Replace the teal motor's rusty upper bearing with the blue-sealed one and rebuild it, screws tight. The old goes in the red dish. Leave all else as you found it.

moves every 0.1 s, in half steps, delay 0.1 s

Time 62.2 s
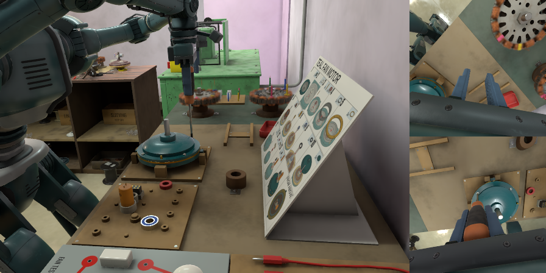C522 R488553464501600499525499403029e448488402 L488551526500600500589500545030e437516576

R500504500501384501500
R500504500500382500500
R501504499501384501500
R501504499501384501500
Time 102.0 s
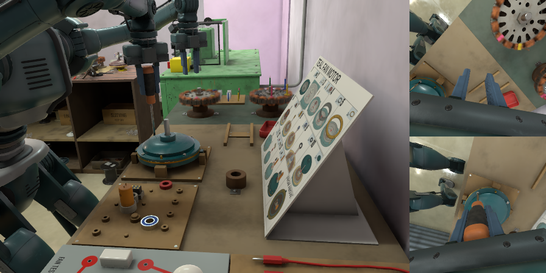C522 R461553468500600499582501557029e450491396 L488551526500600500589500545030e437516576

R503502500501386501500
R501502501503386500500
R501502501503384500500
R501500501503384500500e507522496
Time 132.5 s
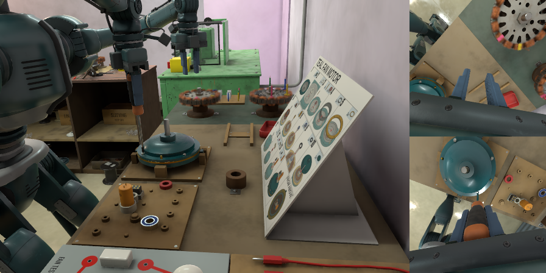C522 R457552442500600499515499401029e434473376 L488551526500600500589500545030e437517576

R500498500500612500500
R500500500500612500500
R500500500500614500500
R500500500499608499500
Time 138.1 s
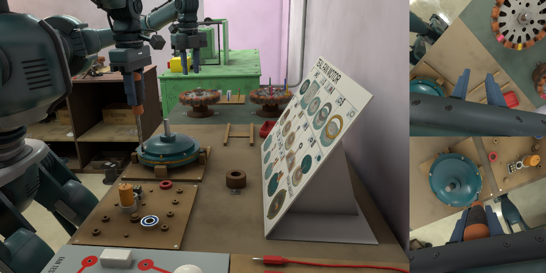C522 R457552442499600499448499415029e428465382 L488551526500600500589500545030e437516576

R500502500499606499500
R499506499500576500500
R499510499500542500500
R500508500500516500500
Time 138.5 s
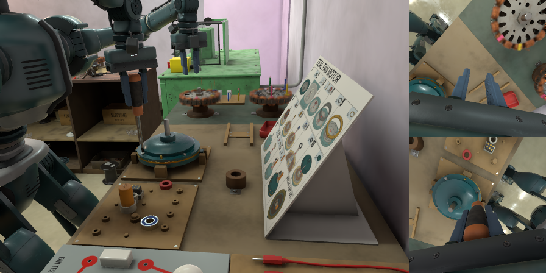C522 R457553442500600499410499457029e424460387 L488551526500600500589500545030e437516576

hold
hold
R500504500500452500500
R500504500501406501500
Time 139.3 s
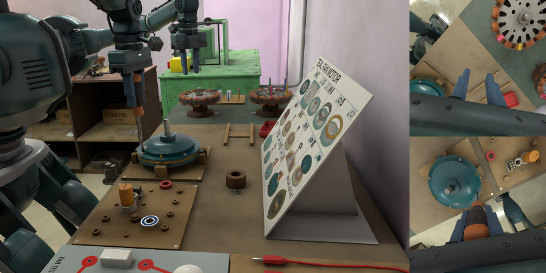C522 R457553442500600498491498400029e431468379 L488551526500600500589500545030e437517576

R501504499501384501500
R501504499501384501500
R500504500501384501500e523538478
R500504500501384501500
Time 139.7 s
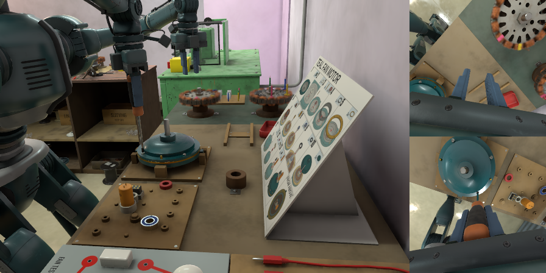C522 R457553442500600499560499420029e437476374 L488551526500600500589500545030e437516576

R500502500501384501500
R501502499501384501500
R501502499501384501500e517536485
R500502500501384501500
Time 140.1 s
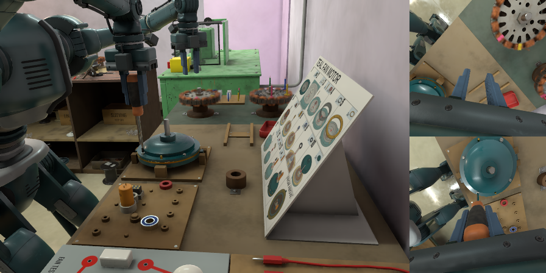C522 R457553442499600499600501501029e441484371 L488551526500600500589500545030e437517576

R500502500500384500500
R500502500501384501500e514532491
R501502499501386501500
R500502500501384501500
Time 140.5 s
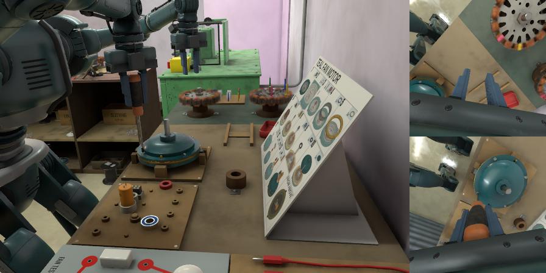C522 R457553442500600499573501568029e444490369 L488551526500600500589500545030e437516576

R501502501501384501500
R501502501501386501500e510528495
R500500500501386501500
R500498500503394500500
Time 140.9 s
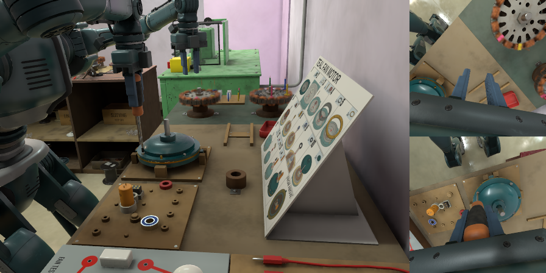C522 R457553442500600498488502599029e446496369 L488551526500600500589500545030e437517576

R501494499
R500490500501500501500
R501492501500556500500e493480502
R501498501499594499500e490470502
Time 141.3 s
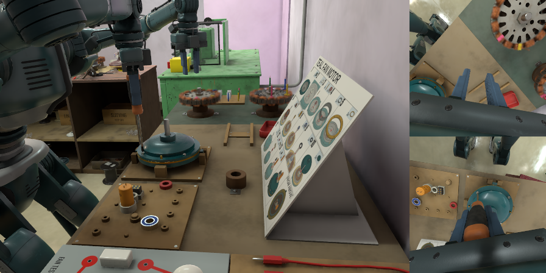C522 R457552442499600499490501599029e446497368 L488551526500600500589500545030e437517576

R500500500500610500500
R499500499500612500500
R500500500500612500500e487470505
R500498500500614500500
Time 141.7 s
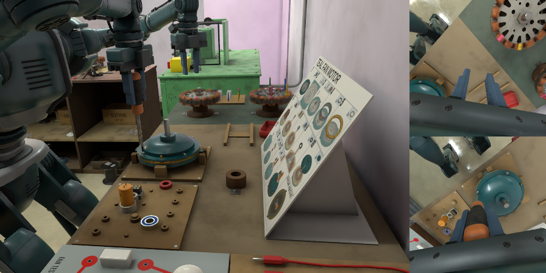C522 R457552442499600499573501568029e444491369 L488551526500600500589500545030e437517576

R500498500500614500500
R500500500500614500500e485466507
R500500500500614500500
R500500500499614499500
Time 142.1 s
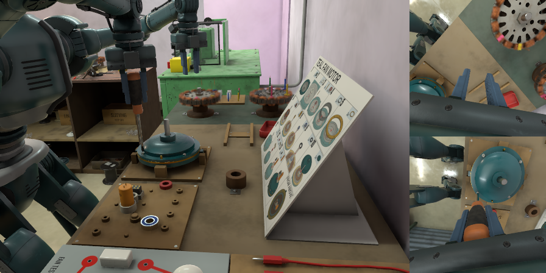C522 R457552442499600500600501501029e440484370 L488551526500600500589500545030e437517576

R500500500499612499500
R500500500500612500500e481462515
R500500500500612500500
R500500500500614500500
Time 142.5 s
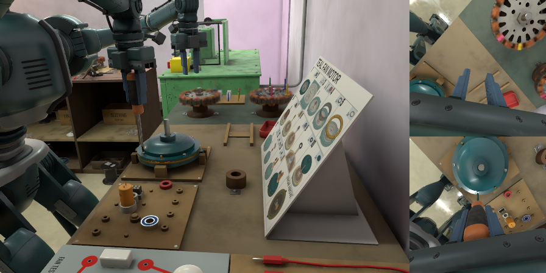C522 R457552442499600499560500420029e437476373 L488551526500600500589500545030e437516576

R499500501499612499500
R500498500499614499500e474460525
R500498500500614500500
R500500500500612500500
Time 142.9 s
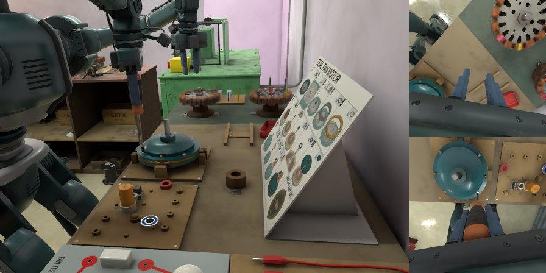C522 R457552442500600499491499400029e432469378 L488551526500600500589500545030e437516576

R500500500500612500500e468462533
R500500500499612499500
R500500500499614499500
R499500499499608499500
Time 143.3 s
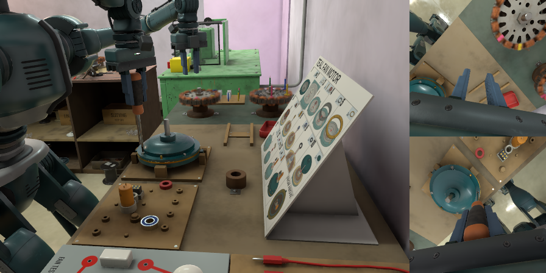C522 R457552442500600499420499440029e425461386 L488551526500600500589500545030e437517576

R499506499500576500500
R500510500500540500500
R500508500500516500500
hold
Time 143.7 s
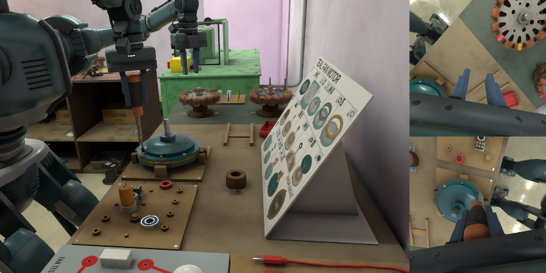C522 R457552442500600499403500475029e422458390 L488551526500600500589500545030e437516576

R500506500500500500500
hold
R500506500500492500500
R500506500500456500500
R500504500501416501500
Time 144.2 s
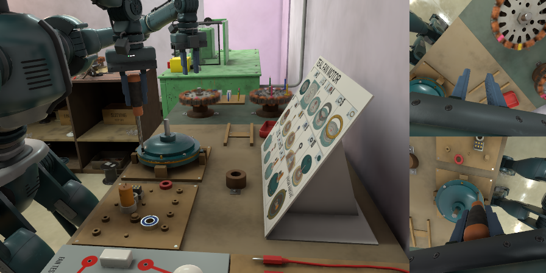C522 R457552442500600499405499470029e423459389 L488551526500600500589500545030e437517576

R500504500501394501500
R500504500501392501500
R500504500501390501500
R501504499501392501500
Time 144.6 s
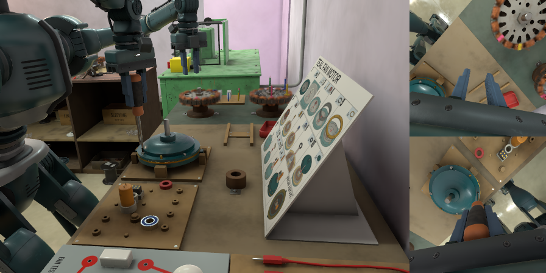C522 R457553442500600499449499414029e430466381 L488551526500600500589500545030e437517576

R501504499501392501500
R500504500501392501500e525534477
R500504500501390501500
R500504500501390501500
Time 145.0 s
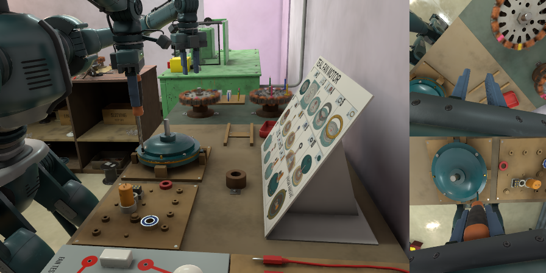C522 R457553442500600499534499406029e435473376 L488551526500600500589500545030e437516576

R501504499501392501500
R501504499501392501500
R500502500501390501500e518534484
R500502500500390500500
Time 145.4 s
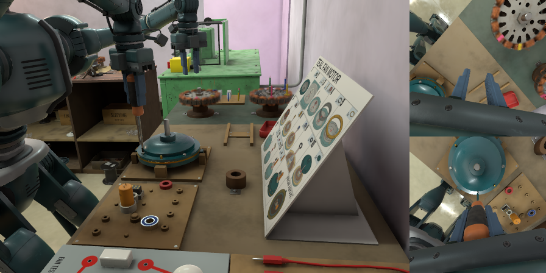C522 R457553442499600499591500458029e439480372 L488551526500600500589500545030e437516576

R500502500501392501500
R503502500501392501500
R503502500501392501500e512530490
R500502500501394501500
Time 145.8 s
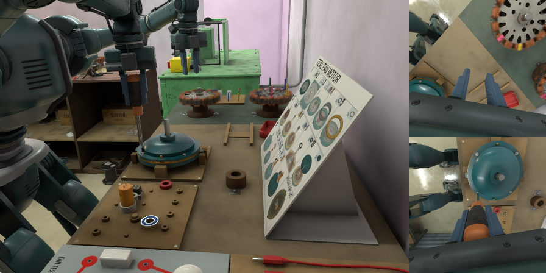C522 R457553442499600499594501534029e442487370 L488551526500600500589500545030e437516576

R500502500501392499500
R501502499503392500500
R503502500501394501500e510528493
R501502501500392500500
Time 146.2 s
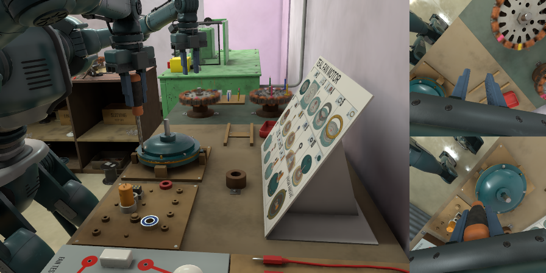C522 R457553442500600499551501586029e445493369 L488551526500600500589500545030e437517576

R500502500500392500500
R501502499501392501500
R501502499501392501500e507524496
R500502500501394499500
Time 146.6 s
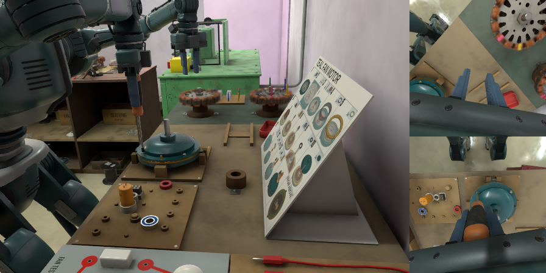C522 R457553442499600499466501594029e447498369 L488551526500600500589500545030e437517576

R500500500501394499500
R503496500501402501500
R508478500500444500500
R518464498500490500500
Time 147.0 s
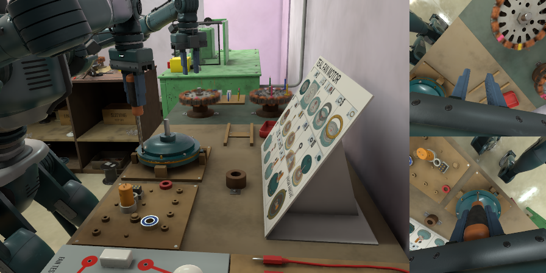C522 R457551442499600499417500555029e448502368 L488551526500600500589500545030e437517576

R549470492500520500500e496482502
R583488485500532500500e500492506
R600498485500538500500e506500514
R597502485499538499500
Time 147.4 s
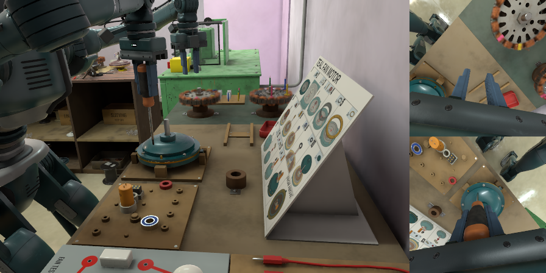C522 R470547440499600499426500568029e448500370 L488551526500600500589500545030e437516576

R575510488499538499500
R545518493500542497500
R520514497500566497500
R506504500500590500500
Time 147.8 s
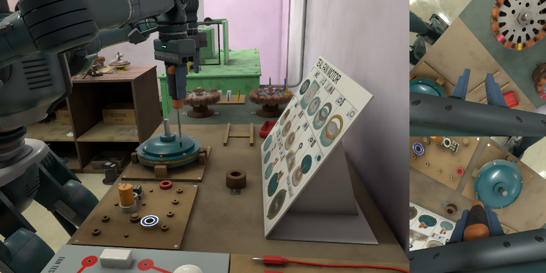C522 R484550437500600499459501591029e449501372 L488551526500600500589500545030e437516576

R500500500500604500500
R500500500500606500500e493480499
R500500500500606500500
R500498500500604500500
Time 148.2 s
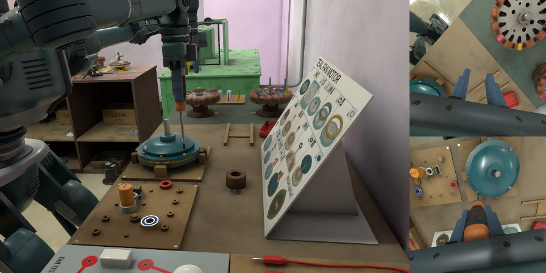C522 R484550437500600499534501594029e448498373 L488551526500600500589500545030e437516576

R499500501500604500500
R499500501500606500500e493478504
R500500500500606500500
R500498500500606500500
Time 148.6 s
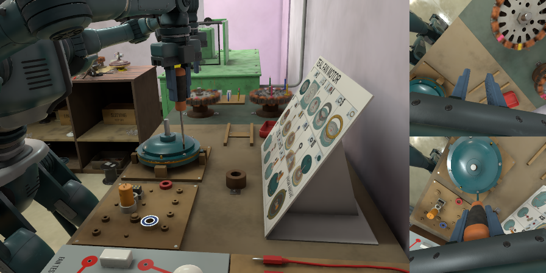C522 R484550437499600499590501543029e447494373 L488551526500600500589500545030e437517576

R500500500500606500500
R500500500499598499500
R500500500499562499500
R500498500500524500500
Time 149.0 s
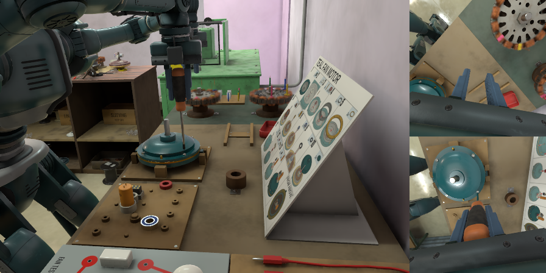C522 R484550438500600499598500482029e446491374 L488551526500600500589500545030e437517576

hold
hold
R500500500500542500500e494486503
R500500500500586500500
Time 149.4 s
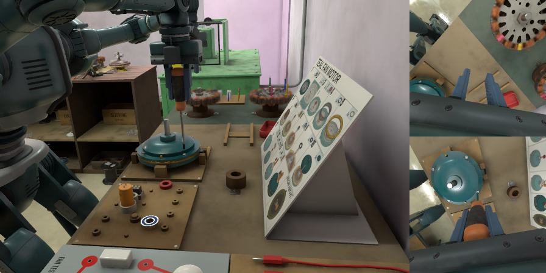C522 R484550437500600499597500475029e445490374 L488551526500600500589500545030e437517576

R499500501500604500500
R500500500499606499500
R500500500499606499500e489472512
R500498500500606500500
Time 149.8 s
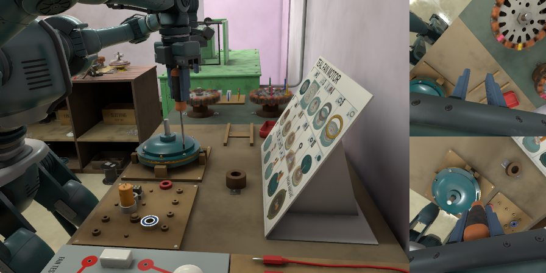C522 R484550437500600499544499410029e443485376 L488551526500600500589500545030e437516576

R499500501500604500500
R500500500500604500500
R500500500500604500500e485472516
R500500500499606499500
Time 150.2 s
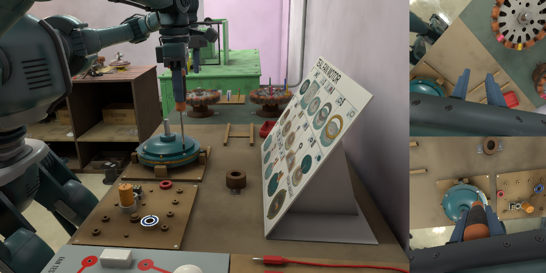C522 R484550437499600499468499405029e441480379 L488551526500600500589500545030e437517576

R500498500499606499500
R500498500500606500500
R500500500500604500500
R500500500500604500500
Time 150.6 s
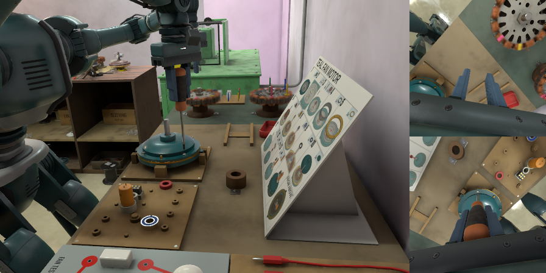C522 R484550437499600499411499455029e438474383 L488551526500600500589500545030e437517576

R499500501499606499500
R500500500499600499500
R500500500500562500500e486480520
hold
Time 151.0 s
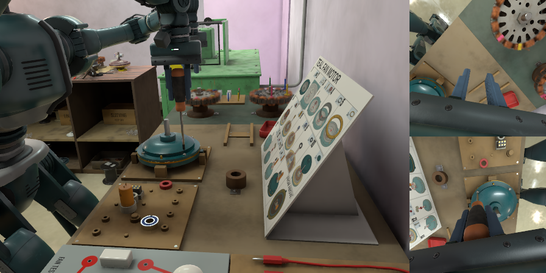C522 R484550438500600499402500519029e435470388 L488551526500600500589500545030e437517576

hold
R500500500500500500500
hold
R500502500500502500500
R500516500500508500500
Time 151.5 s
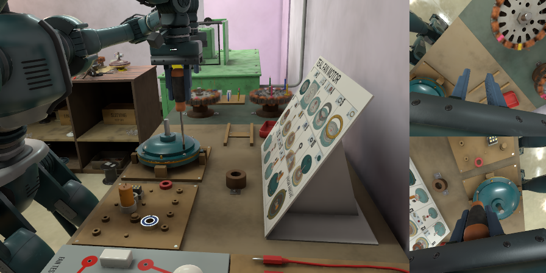C522 R484550437500600499402500522029e435469388 L488551526500600500589500545030e437517576

R499528501500510500500
R500522500500496500500
R500508500500478500500
R500506500500470500500
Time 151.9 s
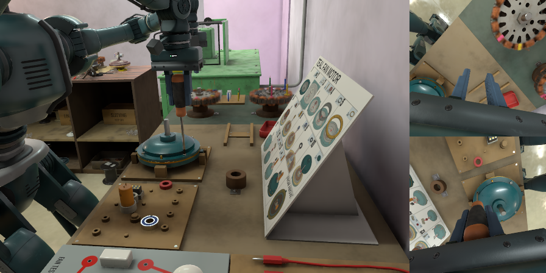C522 R484553438500600499402500518029e436470389 L488551526500600500589500545030e437516576

R500506500501462501500
R500506500501436501500
R500506500501408501500
R500506500501394501500
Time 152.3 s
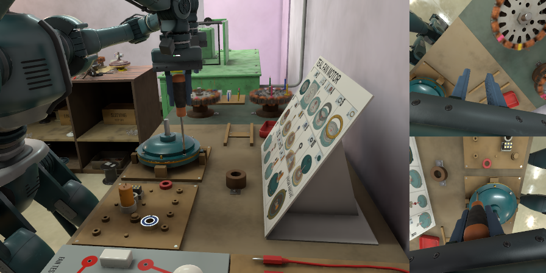C522 R484553438500600499407499464029e438474385 L488551526500600500589500545030e437517576

R501506499501398501500
R501506499501436501500
R501506499500476500500
R500506500500494500500
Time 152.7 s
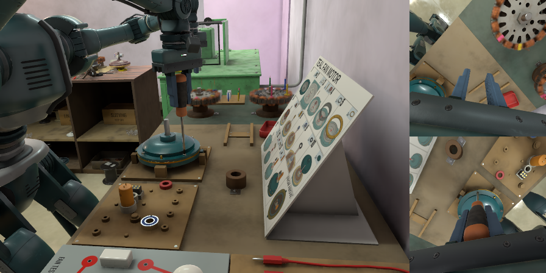C522 R484553438499600499427499432029e440478382 L488551526500600500589500545030e437517576

hold
hold
R500504500500454500500
R500504500500408500500
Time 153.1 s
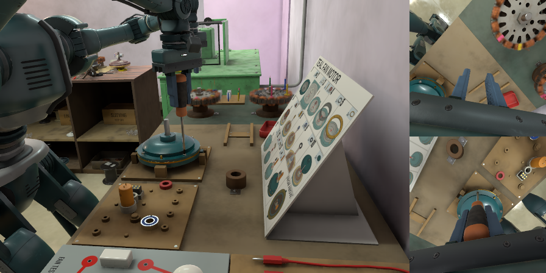C522 R484553438499600498436498423029e441478381 L488551526500600500589500545030e437517576

R501504499501388501500
R501504499501384501500
R501504499501384501500e511526483
R500504500501386501500
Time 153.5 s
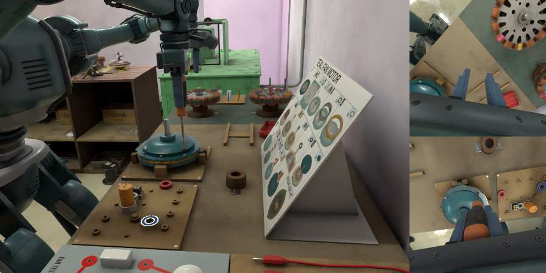C522 R484553438499600498513499401029e444484378 L488551526500600500589500545030e437516576

R500504500501386501500
R500504500501384501500
R501504499503384500500
R501504499503386500500e505520489
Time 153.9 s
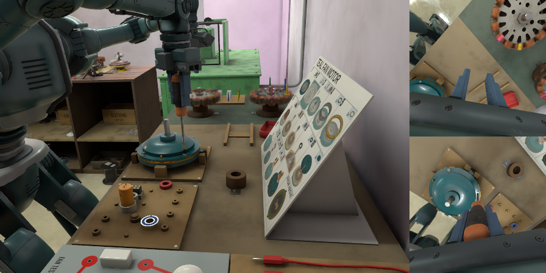C522 R484553438500600498583499444029e446490375 L488551526500600500589500545030e437516576

R500504500501386501500
R500504500500384500500
R500504500500384500500
R501504499501386501500
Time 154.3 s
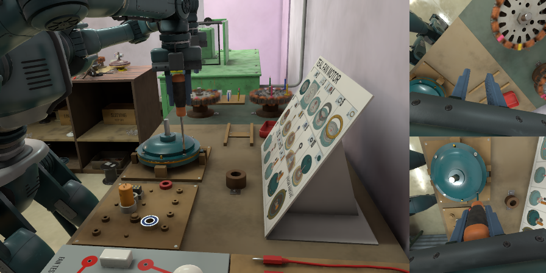C522 R483553438500600498597500523029e447494374 L488551526500600500589500545030e437517576

R501504499501386501500
R501502499501384501500
R501502499501384501500e504516496
R501502499501384501500
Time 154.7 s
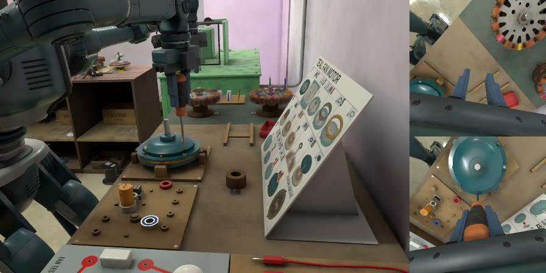C522 R484553437500600499538501593029e448499373 L488551526500600500589500545030e437517576

R500502500500386500500
R500502500500388500500
R500502500500386500500
R500500500501394501500
